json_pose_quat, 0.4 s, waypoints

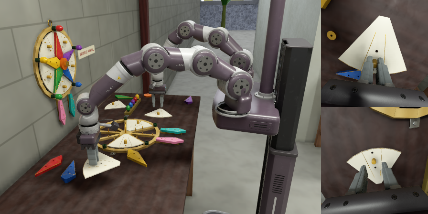R 514 -221 69, 0 0 -100, 98 19 0, 36. L 522 450 102, 0 -1 -100, -32 95 -1, 13. Base. Camera 8 1145 642, 31 -87 -37, -94 -33 -2
{"right": {"position": [0.514, -0.221, 0.069], "rotation": [0.001, 0.638, 0.770, 0.001], "gripper": 0.036}, "left": {"position": [0.522, 0.450, 0.102], "rotation": [0.002, -0.163, 0.987, -0.004], "gripper": 0.013}, "base": [0.000, 0.000, 0.000]}

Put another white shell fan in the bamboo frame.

{"right": {"position": [0.512, -0.221, 0.019]}, "left": {"position": [0.522, 0.450, 0.103], "gripper": 0.010}}
